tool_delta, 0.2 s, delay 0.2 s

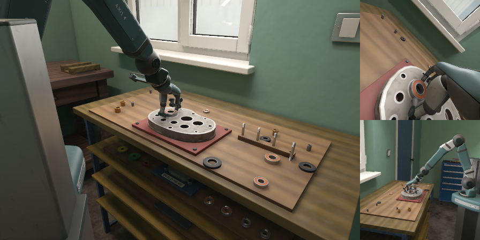R -32 332 791, 0 100 0, 65 0 76, 32, tips 15 14 111, 16 79 111, 6 45 62. Base. Camera 385, 0 41 91, 100 -1 0

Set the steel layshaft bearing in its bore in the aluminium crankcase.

R500500489500500500501t500499500i500501501m500499506 B500500500
